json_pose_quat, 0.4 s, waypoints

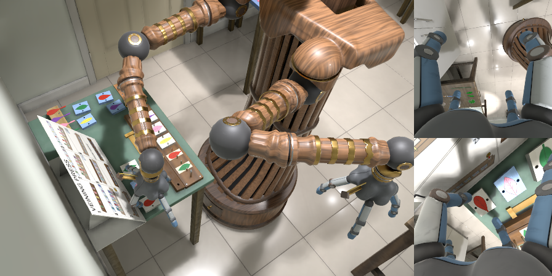R 658 191 51, 6 -6 -100, -97 -22 -4, 76, tips 0 -47 179, 146 0 158, 0 48 179, -146 0 157. L 148 627 345, 0 0 -100, 68 -74 0, 195, tips 0 110 179, 110 0 179, 0 -110 179, -110 0 179. Camera 831 803 1383, -31 -47 -83, -88 48 6
{"right": {"position": [0.658, 0.191, 0.051], "rotation": [0.005, 0.780, -0.624, 0.041], "gripper": 0.076, "thumb": [0.000, -0.047, 0.179], "index": [0.146, 0.000, 0.158], "middle": [0.000, 0.048, 0.179], "ring": [-0.146, 0.000, 0.157]}, "left": {"position": [0.148, 0.627, 0.345], "rotation": [0.000, 0.931, 0.364, 0.000], "gripper": 0.195, "thumb": [0.000, 0.110, 0.179], "index": [0.110, 0.000, 0.179], "middle": [0.000, -0.110, 0.179], "ring": [-0.110, 0.000, 0.179]}}

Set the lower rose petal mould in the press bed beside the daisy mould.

{"right": {"position": [0.657, 0.192, 0.024], "rotation": [0.003, 0.786, -0.617, 0.042], "middle": [0.000, 0.047, 0.179]}}
